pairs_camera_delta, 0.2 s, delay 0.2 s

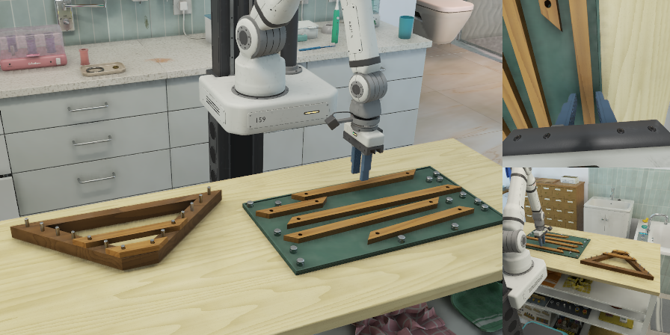R 270 11 1527, 0 89 45, -38 -42 83, 31. Base. Camera 746, 1 -89 -45

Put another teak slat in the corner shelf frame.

position x=-1 y=+23 z=+11
